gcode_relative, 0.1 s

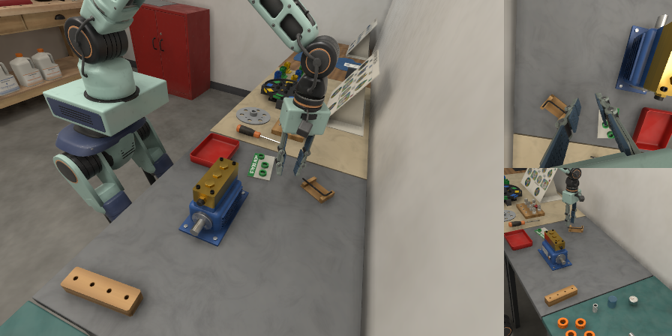R 595 0 133, -2 0 -100, -89 -45 2, 36. Base. Camera 651 -516 541, -22 73 -64, 92 37 10

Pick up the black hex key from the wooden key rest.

G91 G1 X19.3 Y14.0 Z-12.3 A0.1 B-0.1 C6.1 S36.4
